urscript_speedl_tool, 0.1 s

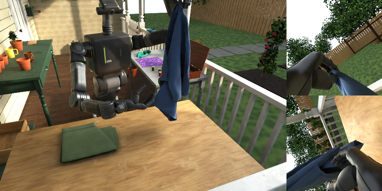R 27 444 816, 57 -54 62, 73 68 -7, 49, tips 15 15 124, 21 78 126, 4 79 126, -12 79 122, -27 81 109. L 171 69 932, 21 77 -61, -25 64 73, 0, tips 15 -48 121, 23 -58 127, 5 -58 125, -13 -50 122, -28 -52 109. Base. Camera 756, 0 50 87, 100 0 0

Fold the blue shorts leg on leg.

speedl(in_tool([0.002, 0.029, 0.028, 0.25, 0.14, 0.58]), a=5) # right
rq_move(138) # right
set_thumb([-0.001, 0.046, -0.010]) # right
set_index([-0.001, -0.028, -0.010]) # right
set_middle([0.000, -0.020, -0.010]) # right
set_ring([0.000, 0.000, 0.000]) # right
set_little([0.000, 0.000, 0.000]) # right
speedl(in_tool([0.000, 0.000, 0.000, 0.00, 0.00, 0.00]), a=5) # left
rq_move(255) # left
set_thumb([0.000, 0.000, 0.000]) # left
set_index([0.000, 0.000, 0.000]) # left
set_middle([0.000, 0.000, 0.000]) # left
set_ring([0.000, 0.000, 0.000]) # left
set_little([0.000, 0.000, 0.000]) # left
set_base([0.000, 0.000, 0.00])
